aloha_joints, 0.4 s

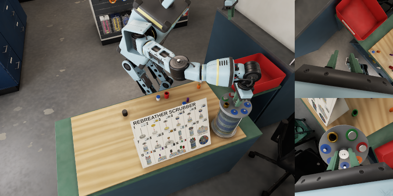R joints 120 30 -79 47 83 -100 168, 669 -330 282, 1 0 -100, -49 87 0, 28. L joints 148 67 -97 120 101 -92 45, 453 312 374, 25 -4 -97, -14 -99 0, 34. Torso joints 399. Base. Camera 596 -1059 1084, -34 53 -78, 87 49 -5
[2.587, 1.164, -1.697, 2.086, 1.758, -1.601, 0.788, 0.31, 2.092, 0.515, -1.386, 0.821, 1.455, -1.741, 2.932, 0.26, 0.399, 0.000, 0.000, 0.000]

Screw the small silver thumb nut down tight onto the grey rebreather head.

[2.588, 1.164, -1.697, 2.086, 1.758, -1.601, 0.788, 0.31, 2.084, 0.509, -1.366, 0.806, 1.442, -1.745, 2.310, 0.39, 0.399, 0.000, 0.000, -0.001]
